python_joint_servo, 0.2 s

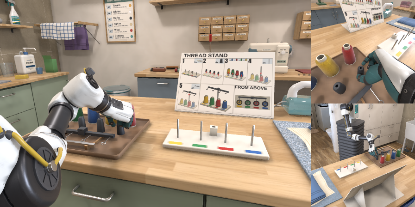R joints 16 16 83 -22 -67 102, 547 -438 47, 55 3 -83, 5 -100 0, 20, tips 15 23 125, 15 71 125, 6 44 74, -10 40 66, -21 39 59. Torso joints 436. Base. Camera -147 -407 317, 94 -22 -28, -23 -97 -2
arm.servo_j([0.272, 0.273, 1.448, -0.386, -1.172, 1.773])
arm.gripper.move(0.020)
arm.move_thumb(0.015, 0.023, 0.125)
arm.move_index(0.015, 0.071, 0.125)
arm.move_middle(0.006, 0.044, 0.074)
arm.move_ring(-0.010, 0.040, 0.066)
arm.move_little(-0.021, 0.039, 0.059)
torso.move(0.436)
base.move(0.000, 0.000, 0.000)

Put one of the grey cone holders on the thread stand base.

arm.gripper.move(0.013)
arm.move_thumb(0.015, 0.028, 0.125)
arm.move_index(0.015, 0.066, 0.125)
arm.move_middle(0.006, 0.044, 0.075)
arm.move_little(-0.021, 0.039, 0.060)
